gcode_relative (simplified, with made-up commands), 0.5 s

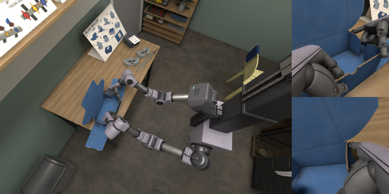R 702 -49 885, -15 81 -57, 95 -5 -32, 96, tips 20 -30 115, 30 141 100, 5 41 63, -11 38 58, -27 36 54. L 639 63 883, -22 -53 -82, -95 29 6, 0, tips 16 -40 123, 21 -54 125, 5 -51 124, -11 -47 121, -29 -51 110. Base. Camera 429 355 1940, 3 -43 -90, -96 -27 10

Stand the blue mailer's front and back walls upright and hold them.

T1 G91 G1 X-0.2 Y0.4 Z-4.7 A-0.4 B-3.4 C0.0 S96.0
T1 M100 (middle) 0.0 -1.6 2.4
